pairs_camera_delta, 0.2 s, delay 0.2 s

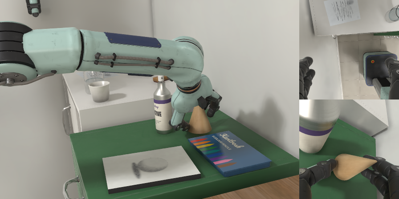R 131 49 1047, 20 49 85, 77 -61 17, 54, tips 0 -38 176, 15 38 178, -15 38 178. L -430 -336 1398, 7 95 30, 30 27 -92, 152, tips 0 92 177, 15 -91 178, -15 -91 178. Camera 1154, -7 -95 -30

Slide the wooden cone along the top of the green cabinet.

R: position x=+1 y=+0 z=+0 rotation rx=+0.0 ry=+0.2 rz=-0.1 grip=-25 thumb thumb_x=+0 thumb_y=+12 thumb_z=-2 index index_x=+0 index_y=-11 index_z=-2 middle middle_x=+0 middle_y=-10 middle_z=-2 | L: position x=+0 y=+0 z=+0
